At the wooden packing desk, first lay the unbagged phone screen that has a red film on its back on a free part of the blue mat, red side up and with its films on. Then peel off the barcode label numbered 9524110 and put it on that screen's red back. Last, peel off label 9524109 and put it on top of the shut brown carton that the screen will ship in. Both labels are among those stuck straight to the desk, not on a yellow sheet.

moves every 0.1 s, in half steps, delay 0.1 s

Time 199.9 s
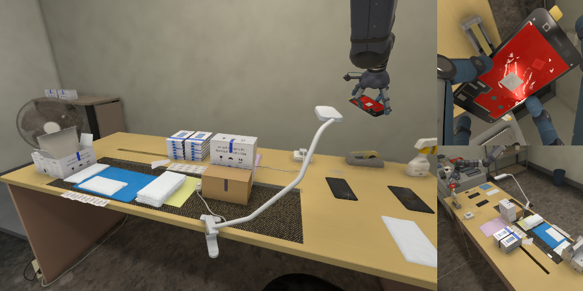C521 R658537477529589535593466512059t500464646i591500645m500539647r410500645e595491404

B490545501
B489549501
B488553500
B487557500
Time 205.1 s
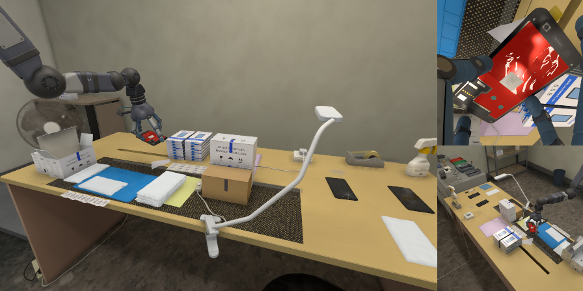C521 R420575468511598517561479576059t500464646i591500645m500539647r410500645e375513401

R444566440485470503500
R447564443485470503500
R453562446487474505500
R464560453487480505500
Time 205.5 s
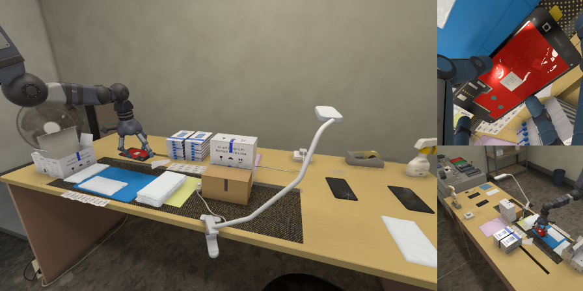C521 R408589454505599509543490590059t500464646i591500645m500539647r410500645e369516394

R473556465488484506500
R483548478490490506500
R493534486490494506500
R495520495
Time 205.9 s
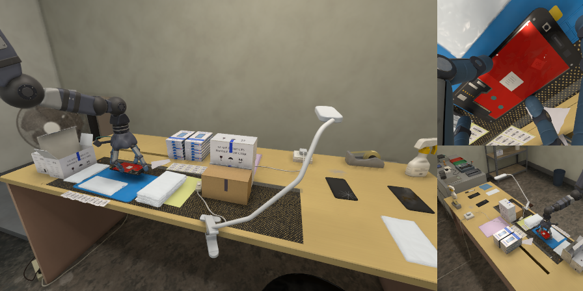C521 R404600448501600501535499594059t500464646i591500645m500539647r410500645e369516395

R498508498498500502500
hold
hold
R500500500
